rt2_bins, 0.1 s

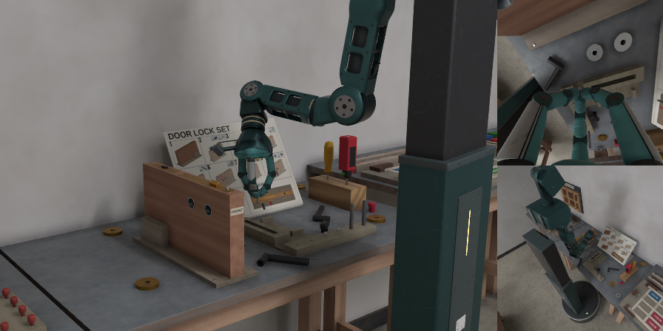R 331 107 161, -6 -5 -100, 52 -86 1, 4, tips 0 -10 151, 9 5 152, -9 5 152. Base. Camera -689 1244 592, 66 -72 -23, -74 -68 0

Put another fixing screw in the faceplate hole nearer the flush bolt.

0 138 139 140 126 128 126 255 128 128 128 128 128 128 128 128 128 128 128 128
